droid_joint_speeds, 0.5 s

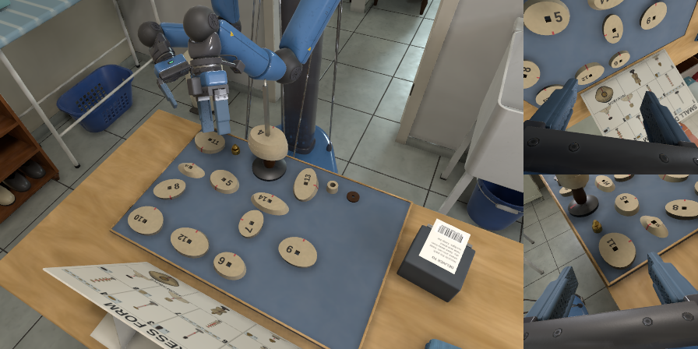R joints 16 -9 125 57 -97 116, 432 -122 119, 35 76 -54, 91 -41 1, 89. L joints -23 31 108 -34 -113 -25, 609 115 242, 49 35 -80, 31 78 54, 80. Torso joints 653. Base. Camera 1073 526 821, -53 -34 -78, -48 87 -5

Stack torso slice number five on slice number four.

[0.00, 0.00, 0.00, 0.00, 0.00, 0.00, 0.05, -0.20, 0.08, -0.66, -0.36, 0.01, -0.89, 0.14, 0.000, 0.000, 0.000, 0.000]
